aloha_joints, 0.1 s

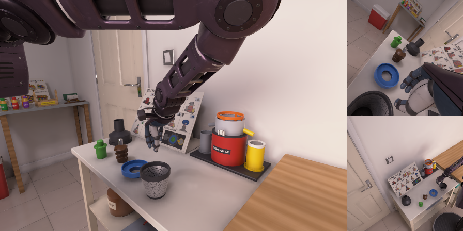R joints 52 93 -93 129 59 -21 3, 311 -265 136, 1 0 -100, 72 69 0, 21, tips 13 23 104, 18 56 105, 3 56 105, -10 57 102, -23 59 92. Torso joints 714. Base. Camera -184 -457 367, 94 24 -24, 24 -97 -2
[0.901, 1.618, -1.628, 2.258, 1.037, -0.363, 0.052, 0.26, 0.013, 0.023, 0.104, 0.018, 0.056, 0.105, 0.003, 0.056, 0.105, -0.010, 0.057, 0.102, -0.023, 0.059, 0.092, 0.714, 0.000, 0.000, 0.000]

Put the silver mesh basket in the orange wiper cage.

[0.888, 1.609, -1.651, 2.283, 0.925, -0.359, 0.136, 0.28, 0.013, 0.022, 0.104, 0.018, 0.056, 0.105, 0.003, 0.057, 0.105, -0.010, 0.057, 0.102, -0.023, 0.059, 0.092, 0.714, 0.000, 0.000, 0.000]
